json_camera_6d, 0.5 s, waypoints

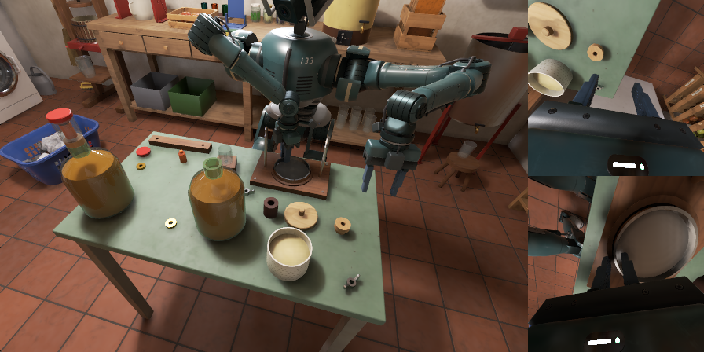R 77 -71 941, -1 73 68, 34 65 -68, 20. L 292 32 657, -6 86 50, 99 13 -11, 60. Base. Camera 1400, 2 -72 -69
{"right": {"position": [0.077, -0.071, 0.941], "rotation": [0.941, -0.227, 0.253, 0.340, 0.646, -0.683], "gripper": 0.020}, "left": {"position": [0.292, 0.032, 0.657], "rotation": [0.162, -0.486, 0.859, 0.985, 0.128, -0.113], "gripper": 0.060}, "base": [0.000, 0.000, 0.000]}

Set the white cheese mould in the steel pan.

{"right": {"position": [0.068, -0.121, 0.907], "rotation": [0.940, -0.226, 0.256, 0.341, 0.651, -0.678], "gripper": 0.020}, "left": {"position": [0.252, 0.059, 0.642], "rotation": [0.104, -0.544, 0.833, 0.994, 0.086, -0.068], "gripper": 0.032}, "base": [0.000, 0.000, 0.000]}
